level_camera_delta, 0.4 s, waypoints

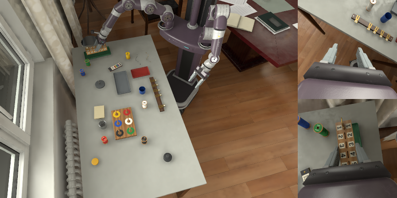R -461 1293 1339, -55 81 -19, -32 0 95, 49. L 315 1194 881, -47 82 -32, -56 0 83, 60. Base. Camera 1373, 0 85 53, 100 0 0

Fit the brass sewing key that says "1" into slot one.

R501508501500500501490 L500500500 B500500500
